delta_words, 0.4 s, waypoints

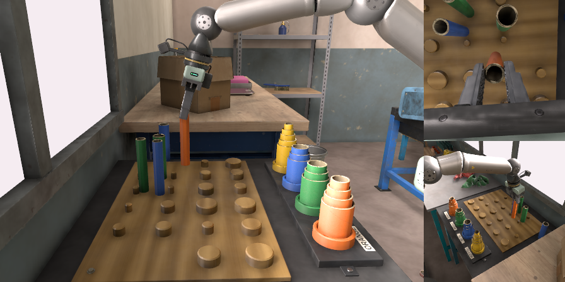R -70 172 791, -26 97 -1, -4 0 100, 23. Base. Camera 363, 0 30 95, 100 0 0

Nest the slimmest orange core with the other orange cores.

R right 116 up 49 near 105 tipaway 0 close 3 B500500500
